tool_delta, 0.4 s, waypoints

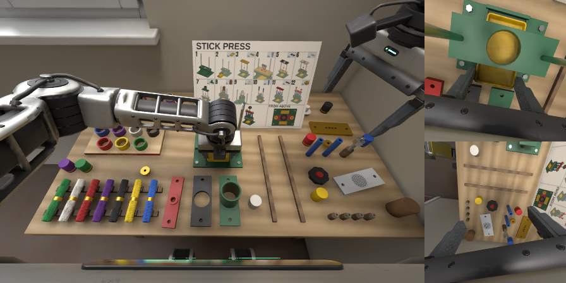R 261 226 238, 0 100 0, -34 0 94, 110. L 19 469 277, 0 99 16, 100 0 -1, 69. Base. Head 0 55. Camera 537, 0 82 57, 100 0 0

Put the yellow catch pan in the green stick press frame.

R500500500 L498500527500527500495
